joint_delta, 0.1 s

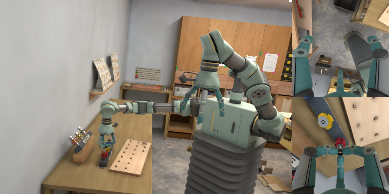R joints 69 59 -59 73 -146 122 73, 522 -503 110, 0 0 -100, 27 96 0, 13, tips 0 -15 133, 12 7 132, -12 7 132. L joints 132 0 -126 26 -103 151 -130, 562 114 504, 0 0 -100, 0 -100 0, 142, tips 0 82 147, 71 -41 147, -71 -41 147. Torso joints 412. Base. Camera 1254 514 711, -69 -69 -22, -72 69 10

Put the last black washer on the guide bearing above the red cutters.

R495501502502501496503487t500503498i497498498m504497498 L500500500500500500501500 B500500500
